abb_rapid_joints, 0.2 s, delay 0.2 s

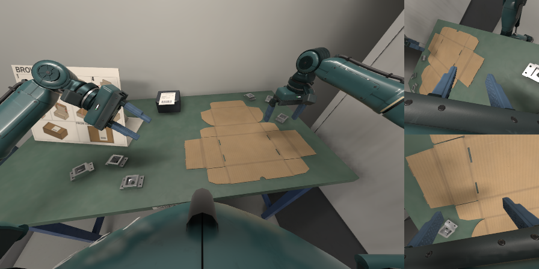R joints 85 49 -77 80 85 -97 23, 535 -314 108, 1 1 -100, -13 99 1, 110. L joints 49 58 -33 109 120 -87 64, 395 177 182, -14 -77 -63, -37 63 -69, 54. Torso joints 336. Base. Head 0 46. Camera 110 0 446, 70 0 -72, 0 -100 0
T_ROB_R: MoveAbsJ [84.5,49.1,-76.9,80.3,85.2,-97.4,23.0], vmax, fine, tool0;
T_ROB_R: g_MoveTo 110.0;
T_ROB_L: MoveAbsJ [49.3,58.1,-33.5,108.6,119.9,-86.7,64.0], vmax, fine, tool0;
T_ROB_L: g_MoveTo 54.0;
Set_torso [336.3];
Set_base [0.0,0.0,0.0];
Set_head [0.1,45.7];

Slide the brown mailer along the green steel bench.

T_ROB_R: MoveAbsJ [84.6,49.1,-76.9,80.3,85.3,-97.5,23.0], vmax, fine, tool0;
T_ROB_L: MoveAbsJ [68.4,43.8,-53.9,105.1,116.7,-86.0,71.8], vmax, fine, tool0;
Set_torso [335.2];
